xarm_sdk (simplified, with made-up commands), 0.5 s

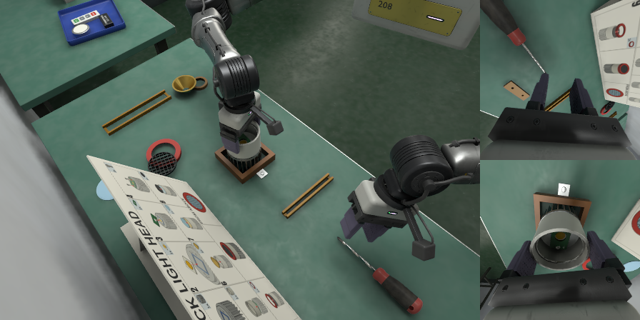R 552 -198 928, 0 0 -100, 100 5 0, 85. L 634 129 940, 38 -18 -91, 52 -77 37, 38. Base. Camera 941 120 1537, -43 -37 -82, -57 82 -7
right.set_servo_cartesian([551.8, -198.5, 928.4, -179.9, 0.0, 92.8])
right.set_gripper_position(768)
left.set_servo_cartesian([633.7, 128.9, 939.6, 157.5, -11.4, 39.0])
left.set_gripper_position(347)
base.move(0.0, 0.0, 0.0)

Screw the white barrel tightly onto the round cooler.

right.set_servo_cartesian([551.8, -198.4, 926.4, -179.9, 0.0, 69.8])
right.set_gripper_position(850)
left.set_servo_cartesian([634.1, 128.9, 940.3, 157.5, -11.3, 39.0])
base.move(-0.1, 0.0, 0.0)
